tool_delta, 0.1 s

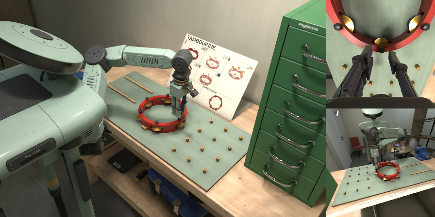R 83 817 1034, 1 100 1, 69 -1 72, 32. Base. Camera 929, 1 62 79, 100 -1 0

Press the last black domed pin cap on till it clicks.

R500483464500500500500 B500500500
